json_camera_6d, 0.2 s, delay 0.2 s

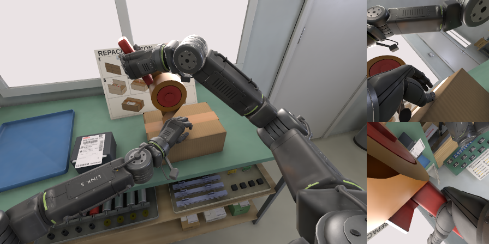R -155 -167 502, -59 -45 67, -76 60 -26, 11, tips -16 1 98, 19 25 66, 4 25 66, -7 23 65, -16 27 67. L 13 30 581, 45 3 89, -35 93 14, 10, tips 13 -30 103, 18 -52 105, 3 -53 105, -11 -53 102, -23 -55 92. Base. Head -26 41. Camera 1346, 0 -75 -66
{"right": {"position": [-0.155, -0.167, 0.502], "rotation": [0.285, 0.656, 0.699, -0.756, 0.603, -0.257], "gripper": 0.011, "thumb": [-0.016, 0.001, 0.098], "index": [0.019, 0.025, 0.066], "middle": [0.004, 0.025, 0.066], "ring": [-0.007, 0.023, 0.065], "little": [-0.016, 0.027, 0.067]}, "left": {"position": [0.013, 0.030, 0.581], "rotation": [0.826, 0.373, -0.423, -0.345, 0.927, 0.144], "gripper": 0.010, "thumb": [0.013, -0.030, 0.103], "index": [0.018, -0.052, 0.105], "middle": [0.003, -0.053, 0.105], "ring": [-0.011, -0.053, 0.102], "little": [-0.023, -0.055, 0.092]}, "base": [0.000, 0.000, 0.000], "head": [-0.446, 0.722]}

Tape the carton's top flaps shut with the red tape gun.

{"right": {"position": [-0.198, -0.151, 0.504], "rotation": [0.282, 0.652, 0.704, -0.756, 0.603, -0.255], "gripper": 0.000, "thumb": [-0.014, 0.005, 0.100], "index": [0.019, 0.025, 0.063], "middle": [0.004, 0.026, 0.062], "ring": [-0.007, 0.022, 0.059], "little": [-0.013, 0.025, 0.060]}, "left": {"position": [0.012, 0.034, 0.589], "rotation": [0.827, 0.371, -0.422, -0.346, 0.928, 0.138], "gripper": 0.040, "thumb": [0.009, -0.001, 0.105], "index": [0.018, -0.052, 0.105], "middle": [0.003, -0.054, 0.105], "ring": [-0.011, -0.053, 0.102], "little": [-0.023, -0.055, 0.092]}, "base": [0.000, 0.000, 0.001], "head": [-0.446, 0.722]}
